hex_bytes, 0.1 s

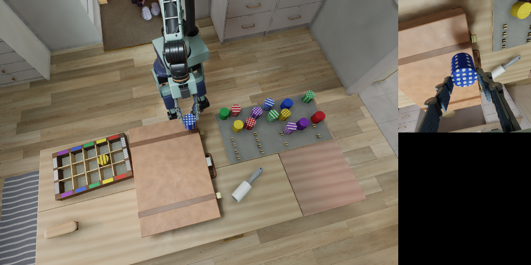R -48 787 390, 11 91 -40, 97 -1 26, 53. Base. Camera 1116, -1 93 37, 100 1 0

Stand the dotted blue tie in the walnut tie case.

80D6AE80C8337F387DA57800800800
